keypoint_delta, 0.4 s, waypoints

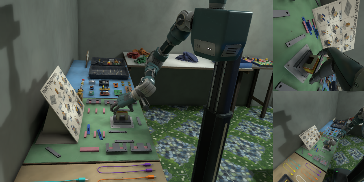R -36 569 1177, -8 82 57, -97 5 -22, 89, tips 15 -6 125, 24 94 126, 6 103 125, -10 40 63, -21 40 57. Base. Camera 644, 2 35 93, 100 -7 0

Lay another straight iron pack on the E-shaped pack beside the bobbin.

R500499498485501497515499504t501509502i500500500m500491500r500500496l500501497 B500500500
